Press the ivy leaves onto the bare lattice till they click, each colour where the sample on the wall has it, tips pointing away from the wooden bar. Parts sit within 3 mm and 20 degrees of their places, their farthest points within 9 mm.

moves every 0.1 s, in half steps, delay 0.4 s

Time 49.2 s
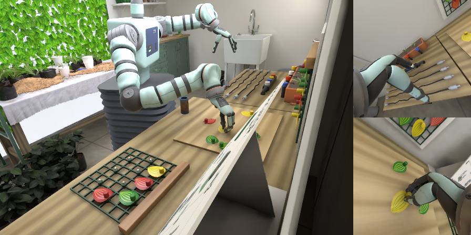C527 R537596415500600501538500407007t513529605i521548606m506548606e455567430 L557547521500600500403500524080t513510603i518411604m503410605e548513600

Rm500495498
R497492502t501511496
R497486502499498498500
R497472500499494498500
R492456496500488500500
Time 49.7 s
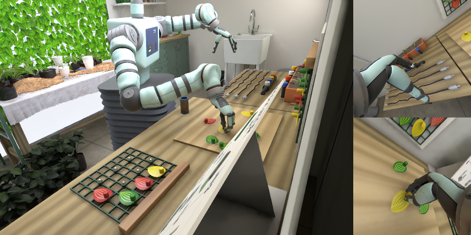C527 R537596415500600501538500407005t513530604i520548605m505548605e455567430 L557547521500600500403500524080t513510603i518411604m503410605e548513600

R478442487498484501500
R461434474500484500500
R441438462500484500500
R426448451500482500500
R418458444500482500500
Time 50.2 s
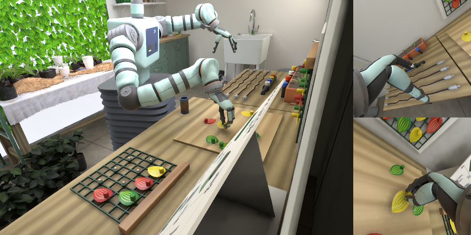C527 R536589414501600500544500410005t513531604i521548605m505548605e454565428 L557547521500600500403500524080t513510603i518411604m503410605e548513600

R416466441500484500500
R416474441498484501500e420490507
R414480439498482501500e428502517
R412488439500482503500e434506522
R412492439500484503500e442510523
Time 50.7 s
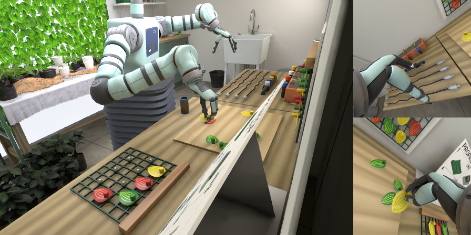C527 R518576401501600500558499419005t513531604i521548605m505548605e434555421 L557547521500600500403500524080t513510603i518411604m503410605e548513600

R412498439498484501500
R412504439498482501500
R413508440498482501500
R414514442498484501500
R416520441498484501500e490512513
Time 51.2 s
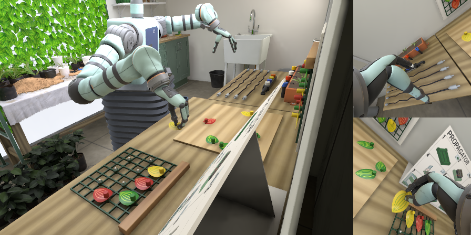C527 R494572384501600500571500430005t513531604i521548605m505548605e414555425 L557547521500600500403500524080t513510603i518411604m503410605e548513600

R418528444498482501500e499512508
R427538450498482501500e505510504
R439546458498484501500e513512500
R458548471498482501500
R476544485498482501500
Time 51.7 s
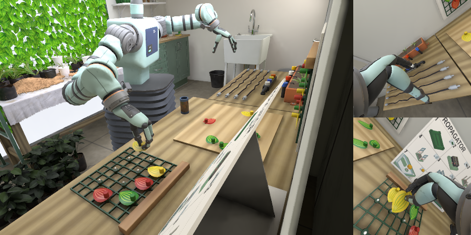C527 R469577367501600500582499443005t513531604i521548605m505548605e406558431 L557547521500600500403500524080t513510603i518411604m503410605e548513600

R488532494498484501500
R496518501498488501500
R498508504498494501500
R500500503
hold
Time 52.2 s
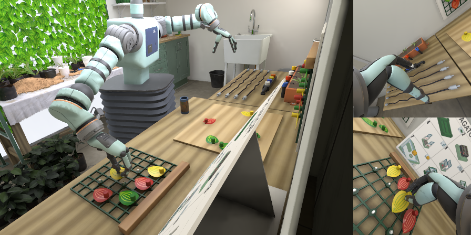C527 R457590358501600500590499457004t513531604i521548605m505548605e408561432 L557547521500600500403500524080t513510603i518411604m503410605e548513600

hold
R497500502496502498500
R496504501495502496500
R496508501496502498500
R497508502
R500504503
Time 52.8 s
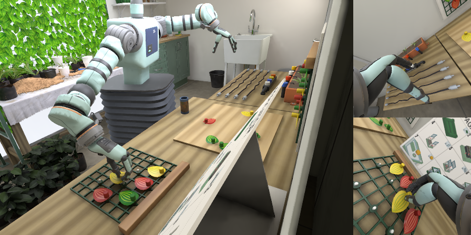C527 R457592357501600500592499461004t513531604i521548605m505548605e409561431 L557547521500600500403500524080t513510603i518411604m503410605e548513600

hold
hold
hold
R498500501
R498504501
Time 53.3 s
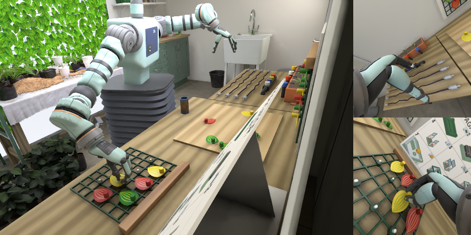C527 R456595357502600497592497460004t513531604i521548605m505548605e409564433 L557547521500600500403500524080t513510603i518411604m503410605e548513600

R500510503
R500516503
hold
R498514501
hold
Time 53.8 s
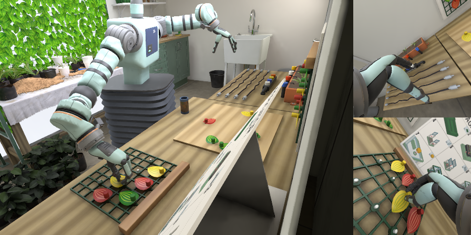C527 R456595357502600497592497460004t513531604i521548605m505548605e410564433 L557547521500600500403500524080t513510603i518411604m503410605e548513600

hold
R498508501t501506498i499497499m500497499
R498504501t500501500i500501500m500500501
R498498501t500499500m500501500
R498492501t500499500i500502500m500502500
R498486501t500498500i500502500m500503500
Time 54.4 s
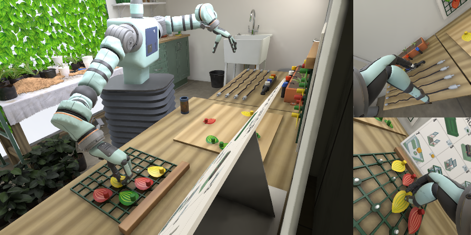C527 R457596357502600496592496460004t512531604i520547605m505548605e410564433 L557547521500600500403500524080t513510603i518411604m503410605e548513599

R500478503t500498500i500503500m500504500
R503462508500506500500t500492500i500509500m500508500
R510448513500512500500m500508500
R527438522502514499500
R548436534503514500500e495486494
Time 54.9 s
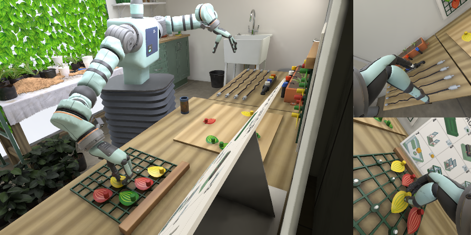C527 R457595357502600497592497460008t512528604i521549605m505549605e409563433 L557547521500600500403500524080t513510603i518411604m503410605e548513600

R566444545501516502500
R578452551500516500500
R584462555502514499500
R585472556502516499500
R586478558502516499500e533492480
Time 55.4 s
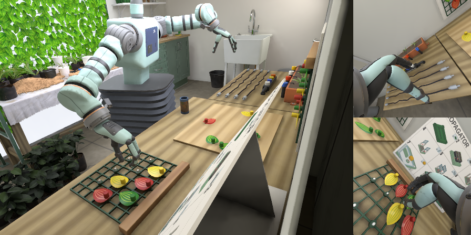C527 R463582362501600498587498451025t512521604i521558605m505558605e406560432 L557547521500600500403500524080t513510603i518411604m503410605e548513600

R587484560502516499500e542494479
R588490561502516499500
R587498560502514499500
R586506558503514498500
R586514558503516498500
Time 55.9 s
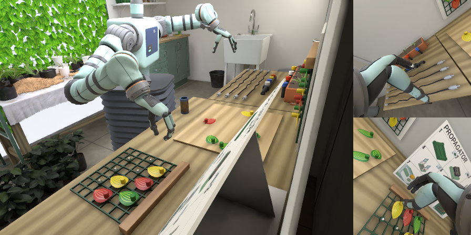C527 R487573376500600498578499438026t512520604i521558605m505559605e410556428 L557547521500600500403500524080t513510603i518411604m503410605e548513600

R577526552502516499500e571514492
R565534544502516499500e567528502
R547540532502516499500
R528540521502514499500
R512530513502514499500
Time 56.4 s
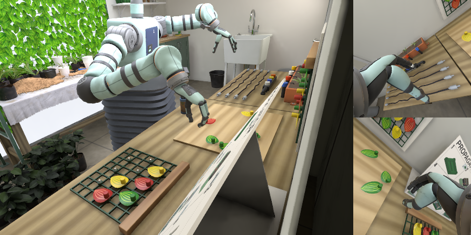C527 R509574390500600499569499428026t512520604i521558605m505559605e426553421 L557547521500600500403500524080t513510603i518411604m503410605e548513600

R502520506502512499500
R500508503500506500500
hold
hold
hold
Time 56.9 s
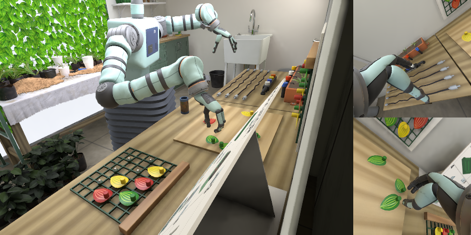C527 R523585399500600500556500417026t512520604i521558605m505559605e438560423 L557547521500600500403500524080t513510603i518411604m503410605e548513600

R497514502499502498500t500504500i499496500m500496500
R495530504
R498532504i500496500m500495500
R500528503t500504500i500496500m500495500
R497520502i500496500m500495500
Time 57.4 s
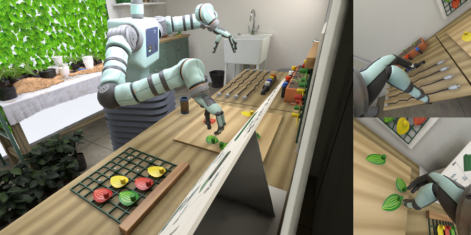C527 R524587399500600500554500416026t512520604i521558605m505559605e438561423 L557547521500600500403500524080t513510603i518411604m503410605e548513600

R497512502t500503500i500496500m500495500
Rt500503500i500496500m500495500
R500500503t500503500i500496500m500495500
Rt500503500i500495500m500495500
Rt500499500i500495500m500500499
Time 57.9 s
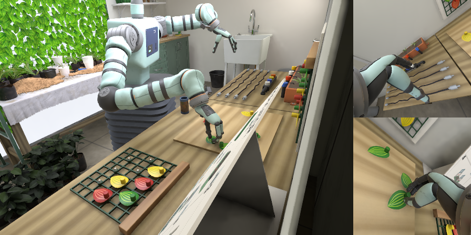C527 R523596399500600500553500415013t512526604i520552605m505551605e437564426 L557547521500600500403500524080t513510603i518411604m503410605e548513600

Rt500501500i500499500m500499500
Rt501507498i499499499m500498499
Rt501509498m500497499
R497494502t501507498
R497492502t501506498i499497499m500497498
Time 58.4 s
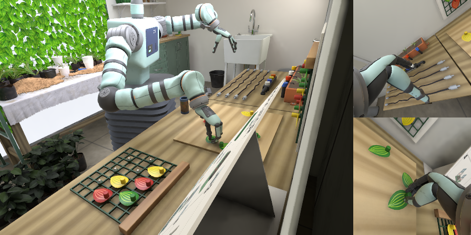C527 R523596400500600500553500415008t512526605i520547606m505547605e437565426 L557547521500600500403500524080t513510603i518411604m503410605e548513600

R498482501500498500500t501507498i499496498m499496498
R498470501500494500500
R497450502500488500500
R494430499500484500500
R486414495500482500500
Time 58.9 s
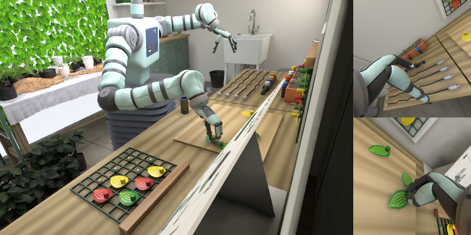C527 R523596400500600500553500415006t513529604i520548605m506547605e437564426 L557547521500600500403500524080t513510603i518411604m503410605e548513600

R478402491500482500500
R466400485500482500500
R457406480500482500500t500509497i499495499m500496498
R445414474500480500500t500510497m500495498e462466493
R436424468500480500500e463480500
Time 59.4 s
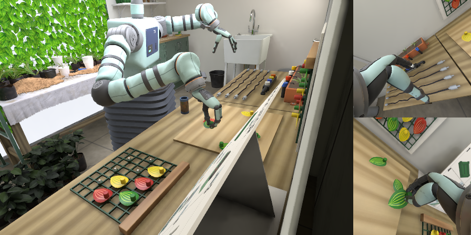C527 R521578398500600500564500423006t513529604i520548605m505546605e435557421 L557547521500600500403500524080t513510603i518411604m503410605e548513600

R427440462500482500500t501510497i499494498e461490504
R419456458500484500500t501510497e460502510
R412476456500482503500m500494497e464514515
R410494453500482503500
R410516453500482500500
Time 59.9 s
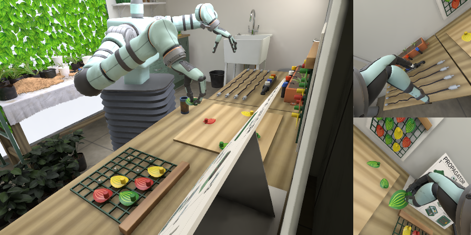C527 R507555391501600500577499437005t512529604i520548605m505546605e425545418 L557547521500600500403500524080t513510603i518411604m503410605e548513600

R412534456500482500500
R423552460500482503500
R432568466500484503500e498548527
R444580472500484503500e506552528
R456588478500482503500e510548527
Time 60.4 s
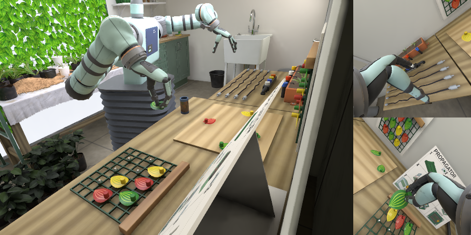C527 R486553379501600500587499450005t512529604i520548605m505546605e414550423 L557547521500600500403500524080t513510603i518411604m503410605e548513600

R468588487498482501500e515542524
R478584494498482501500e517536520
R486570498498482501500e520528513
R494554499500482500500
R498536501500484500500
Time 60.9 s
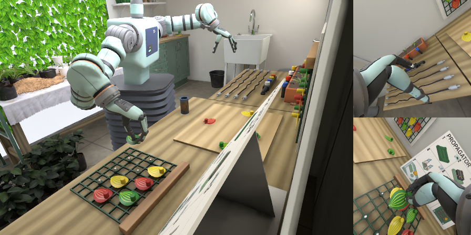C527 R467575369501600501595500468005t512529604i520548605m505546605e413562430 L557547521500600500403500524080t513510603i518411604m503410605e548513600

R498520501498486501500
R497508502t500507498i500496499m500496498
hold
R498496504500500500500
hold
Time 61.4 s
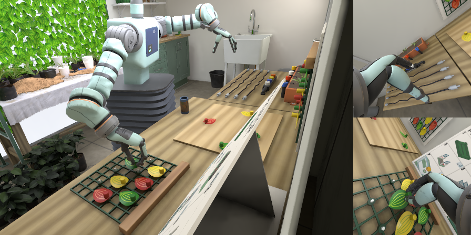C527 R465591368501600500599499484005t512529604i520548605m505546605e417569434 L557547521500600500403500524080t513510603i518411604m503410605e548513600

hold
R498502501498502494500
R496508501496504488500
R496510501
R498508501
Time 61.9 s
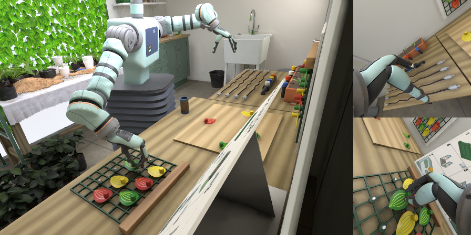C527 R465592369500600500599500486005t512529604i521548605m505546605e418569434 L557547521500600500403500524080t513510603i518411604m503410605e548513600

R500504503
hold
hold
hold
R498500501
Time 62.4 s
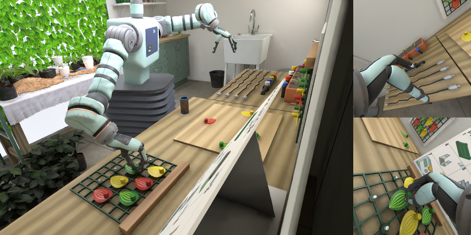C527 R465595368506600499599494484005t512529604i521547605m505546605e418572436 L557547521500600500403500524080t513510603i518411604m503410605e548513600

R498504501500502500500
R500510503
R500516503t501508498i498495498m500495498
R498516501t501510497
Rt502511497
hold
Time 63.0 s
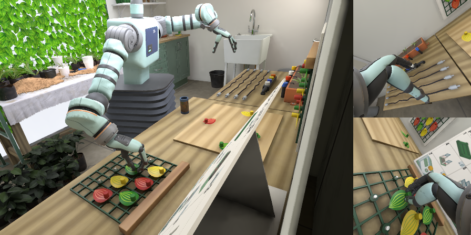C527 R465596368505600498598494484005t512529604i521547605m505546605e418572436 L557547521500600500403500524080t513510603i518411604m503410605e548513600

R498516501502500499500
Rt501509497i499496498m499496498
R498510501t500503499i500499499m500499499
R498504501t500499500i500501500m500501500
R500498500t500498500i500501500
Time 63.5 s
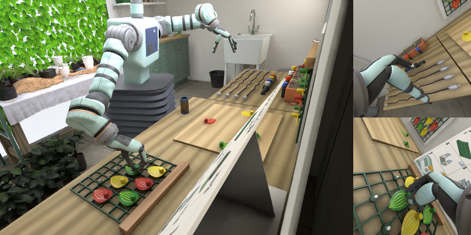C527 R465596368505600498598494483005t512529604i520548605m506546605e419572436 L557547521500600500403500524080t513510603i518411604m503410605e548513599

R498492501t500497500i500502500m500502500
R500484503t500497500i500503500m500503500
R500476503t500494500i500507500m500508500
R498462504500506500500t500493500i500509500m500510500e498494494
R501446504500512500500i500507500e492490493
R506426505500520500500t501498500e484480489
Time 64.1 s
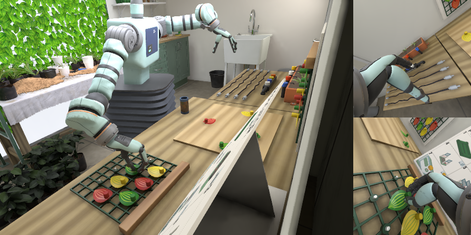C527 R465596368505600499598494483009t512527604i520549605m505547605e418572436 L557547521500600500403500524080t513510603i518411604m503410605e548513600

R510410507500528500500e482472486
R518402511501532502500e484466479
R528398514501532502500e490458473
R539402518500532500500
R548408521502532499500
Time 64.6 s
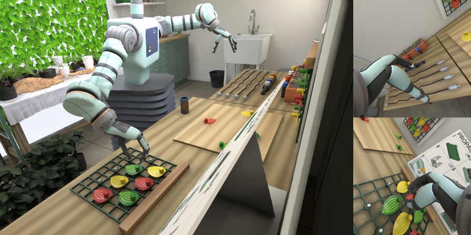C527 R466584368505600498596495474026t512520604i520558605m505558605e415569434 L557547521500600500403500524080t513510603i518411604m503410605e548513600

R559418526502532499500
R570426530500532500500e521438462
R581440534502530499500e532438463
R588456537502530499500e536434465
R592476539502532499500e542432469
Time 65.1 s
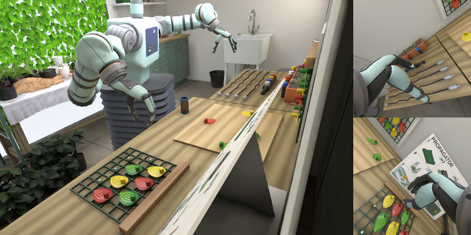C527 R475558372503600498584496446025t513520604i520559605m505558605e412556427 L557547521500600500403500524080t513510603i518411604m503410605e548513600

R596494541502532499500e550432473
R593514540502532499500e556434478
R586536535500532497500e558442484
R576554531500532497500e564468489
R563570528503532498500e574512495
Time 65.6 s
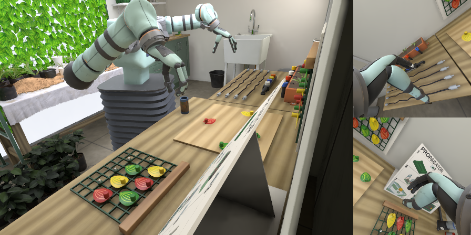C527 R498544381501600498564497423025t513520604i520559605m505558605e420537417 L557547521500600500403500524080t513510603i518411604m503410605e548513600

R552582523503530498500e573546500
R543590520500530497500e566566508
R530588517500530497500
R520582513502530499500m500501500
R510570510500532500500
